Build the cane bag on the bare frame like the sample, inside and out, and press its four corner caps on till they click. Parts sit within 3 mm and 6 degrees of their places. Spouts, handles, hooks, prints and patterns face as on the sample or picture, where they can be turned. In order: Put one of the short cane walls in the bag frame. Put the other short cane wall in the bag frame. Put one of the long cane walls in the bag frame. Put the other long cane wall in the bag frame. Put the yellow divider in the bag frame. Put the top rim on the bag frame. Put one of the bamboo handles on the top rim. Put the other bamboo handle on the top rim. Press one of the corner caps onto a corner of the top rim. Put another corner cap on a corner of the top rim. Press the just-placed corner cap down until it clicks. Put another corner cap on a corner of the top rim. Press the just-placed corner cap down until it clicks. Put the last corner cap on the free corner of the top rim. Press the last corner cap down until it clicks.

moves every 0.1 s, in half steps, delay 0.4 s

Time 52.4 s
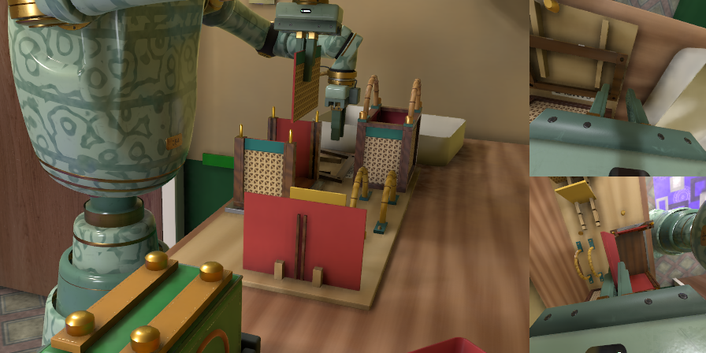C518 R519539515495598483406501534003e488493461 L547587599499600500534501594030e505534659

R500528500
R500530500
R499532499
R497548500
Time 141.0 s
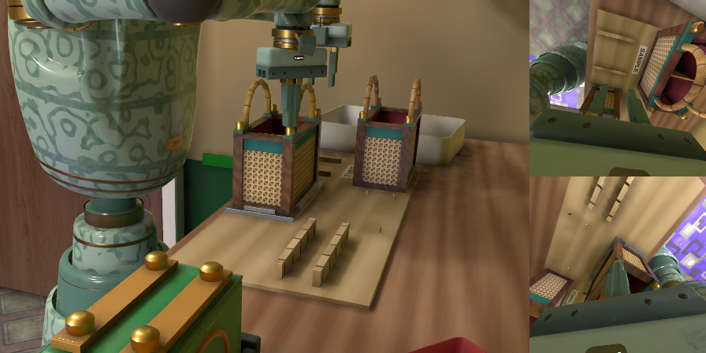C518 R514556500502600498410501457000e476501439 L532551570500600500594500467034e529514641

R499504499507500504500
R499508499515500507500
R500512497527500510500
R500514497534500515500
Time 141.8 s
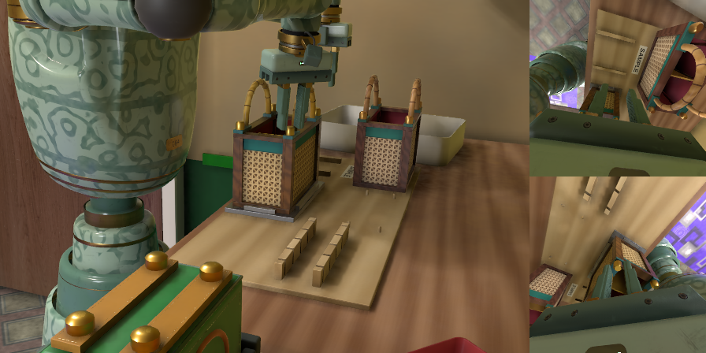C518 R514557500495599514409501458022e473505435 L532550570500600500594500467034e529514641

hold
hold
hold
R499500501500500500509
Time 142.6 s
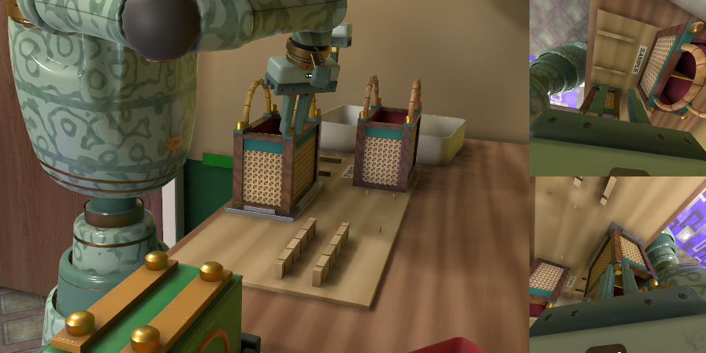C518 R514559499488596527409501458015e470511433 L532551570500600500594500467034e529514641

R499494501500500500509
R499494501500500500509
R500494500500500500509
hold
R499496499500500500509
hold
R499498499500500500509
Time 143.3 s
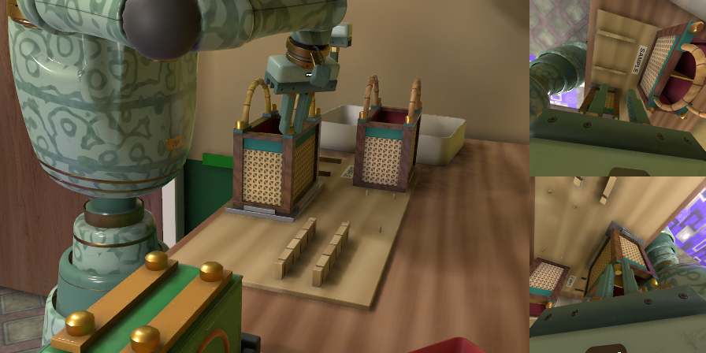C518 R514558500488596527410501457016e470511433 L532551570500600500594500467034e529514641

R500498500500500500490
R500500500
R499502501500500500519
hold
R499502501
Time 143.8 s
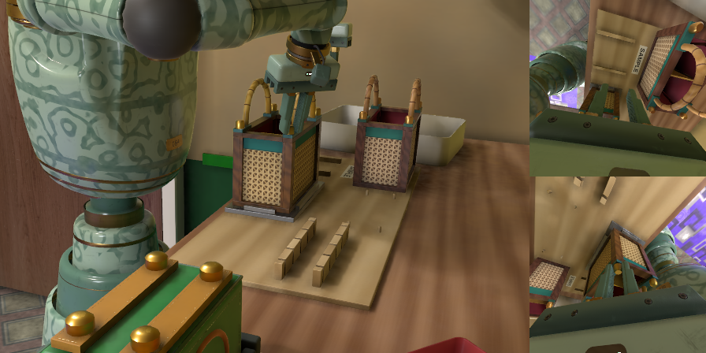C518 R514558499488596527410501457016e470510433 L532550570500600500594500467034e529514641

hold
R499498499
R496486493499500499500
R493474487494500497500
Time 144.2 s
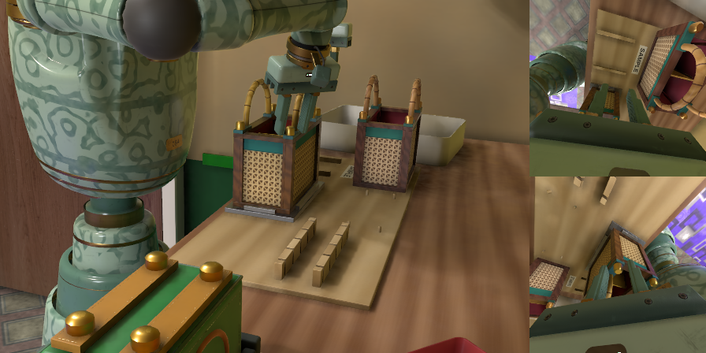C518 R514559499488596527410501457034e470511433 L532550570500600500594500467034e529514641

R485472470490500496500
R477474453486500494500
R470476434480500491500
R467478426476500490500
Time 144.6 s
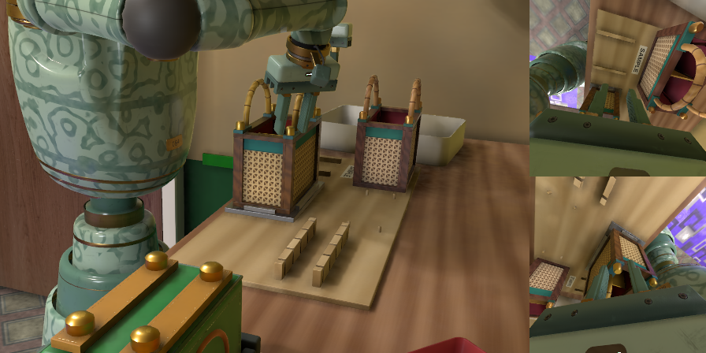C518 R514558499488596526410501457034e470510432 L532551570500600500594500467034e529514641

R469482430478500491500
R474490442480500494500
R481498460485500496500
R488504476492500497500
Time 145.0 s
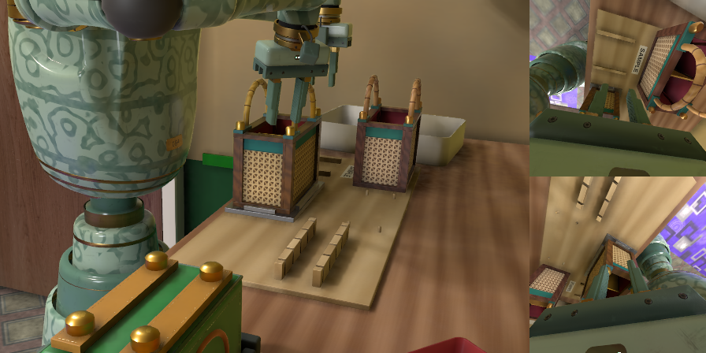C518 R510552489493598516410501457034e464503427 L532551570500600500594500467034e529514641

R495504489496500499500
R497502497 L500498500
hold
hold
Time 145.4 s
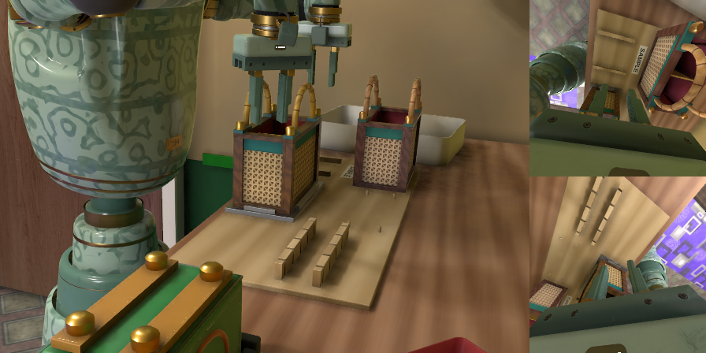C518 R504550476499600502409500458034e456498422 L532551570500600500594500467034e529514641

hold
hold
hold
hold
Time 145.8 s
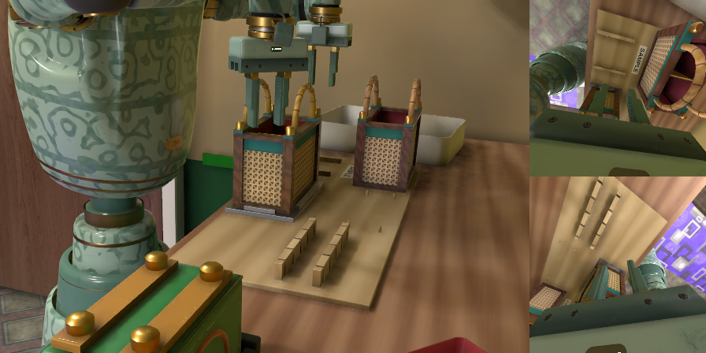C518 R503550475500600500409500458034e454498421 L532550570500600500594500467034e529514641

hold
hold
hold
hold
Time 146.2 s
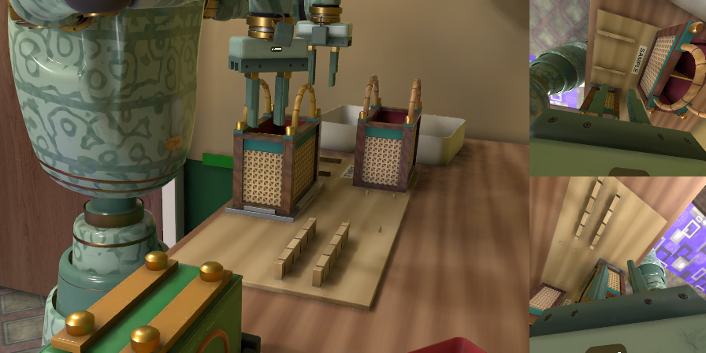C518 R503550475500600500409500458034e454498421 L532550570500600500594500467034e529514641

hold
hold
hold
hold
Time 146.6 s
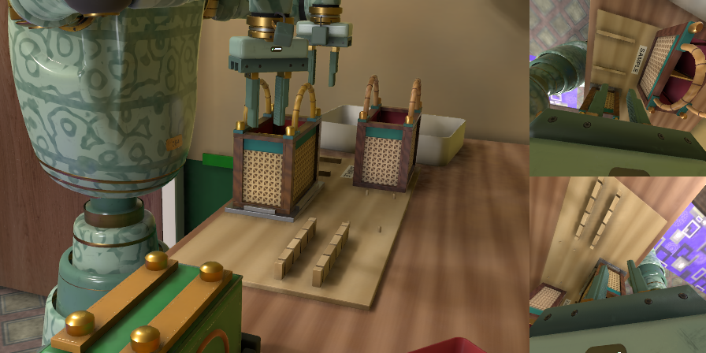C518 R503550475500600500409500458034e455498421 L532550570500600500594500467034e529514641

done
